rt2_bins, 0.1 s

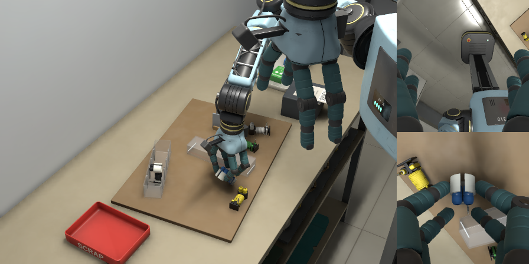R 351 -298 71, 6 2 -100, 32 -95 0, 25, tips 19 -21 131, 19 21 131, -19 18 131, -19 -19 131. L 463 197 634, 0 0 -100, 0 -100 0, 112, tips 19 66 131, 19 -66 131, -19 -66 131, -19 66 131. Base. Camera 766 705 1040, -25 -75 -61, -95 32 0

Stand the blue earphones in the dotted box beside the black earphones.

0 128 128 128 128 128 128 205 128 128 128 128 128 128 128 128 128 128 129 128 128 128 128 128 128 128 0 128 128 128 128 128 128 128 128 128 128 128 128 128 128 128
